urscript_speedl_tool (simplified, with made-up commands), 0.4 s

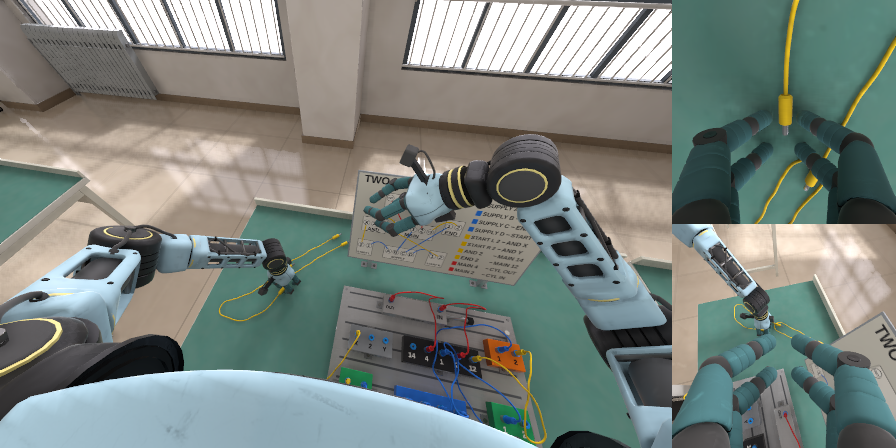R 83 336 278, -64 71 31, 43 0 90, 13, tips 19 -15 131, 19 15 131, -19 15 131, -19 -15 131. L -179 776 302, 0 100 0, -85 0 53, 22, tips 18 19 131, 19 -19 131, -19 -19 131, -19 19 132. Base. Camera 780, 0 81 59, 100 0 0

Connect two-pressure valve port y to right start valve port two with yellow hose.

right: speedl(in_tool([0.000, -0.001, -0.001, 0.00, 0.00, 0.00]), a=5)
right: rq_move(224)
right: set_thumb([0.000, 0.000, 0.000])
right: set_index([0.000, 0.000, 0.000])
right: set_middle([0.000, 0.000, 0.000])
right: set_ring([0.000, 0.000, 0.000])
left: speedl(in_tool([0.001, 0.000, 0.006, 0.00, 0.00, 0.00]), a=5)
left: rq_move(255)
left: set_thumb([0.000, -0.018, 0.000])
left: set_index([0.000, 0.015, 0.000])
left: set_middle([0.000, 0.015, 0.000])
left: set_ring([0.000, -0.016, 0.000])
set_base([0.000, 0.000, 0.000])
